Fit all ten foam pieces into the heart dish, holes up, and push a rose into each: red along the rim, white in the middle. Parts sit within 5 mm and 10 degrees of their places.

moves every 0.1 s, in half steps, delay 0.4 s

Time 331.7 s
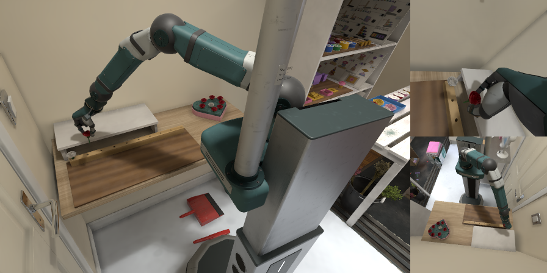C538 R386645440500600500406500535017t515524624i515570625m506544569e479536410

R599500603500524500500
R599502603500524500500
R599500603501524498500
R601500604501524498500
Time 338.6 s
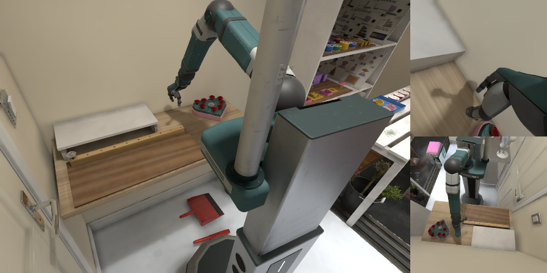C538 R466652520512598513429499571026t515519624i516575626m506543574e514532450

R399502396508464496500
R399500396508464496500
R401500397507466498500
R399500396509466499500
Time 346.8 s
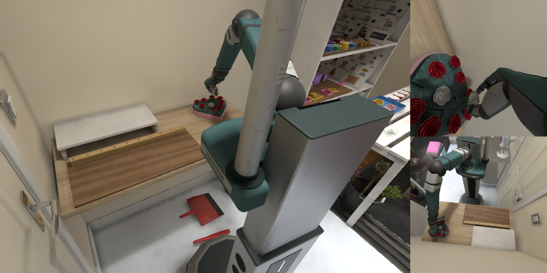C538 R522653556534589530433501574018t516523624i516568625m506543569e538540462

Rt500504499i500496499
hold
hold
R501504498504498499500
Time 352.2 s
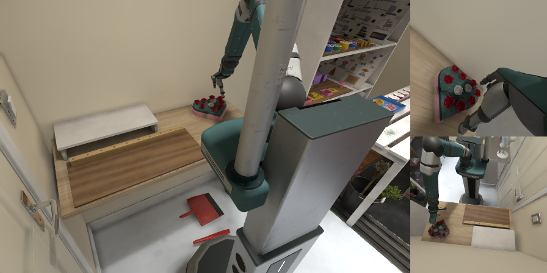C538 R528635527511599504469499595070t515489623i515606624m506543574e543512447

R507488473496508505500
hold
hold
R500502500500500500500
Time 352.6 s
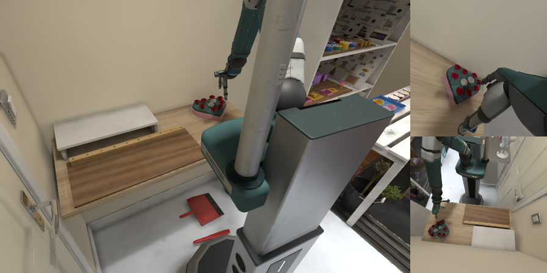C538 R531628511501600501484499599071t515488623i515606624m506543574e546501437

hold
hold
hold
hold
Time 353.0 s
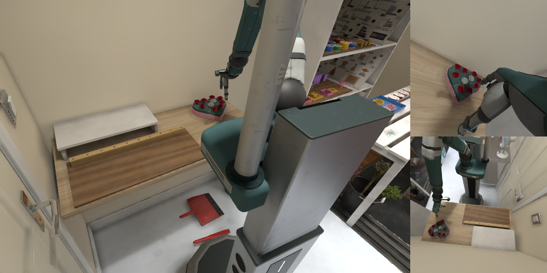C538 R531628510500600500485500599071t515488623i515606624m506543574e546500436

hold
hold
hold
hold
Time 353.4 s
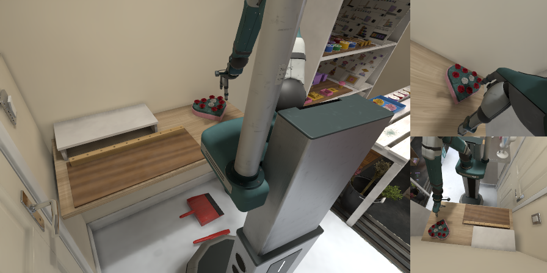C538 R531628509500600500485500599071t515488623i515606624m506543574e546500436

hold
hold
hold
hold
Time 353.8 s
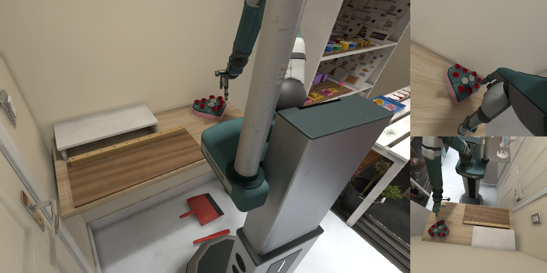C538 R531628509500600500485500599071t515488623i515606624m506543574e546500436

hold
hold
hold
hold
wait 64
done
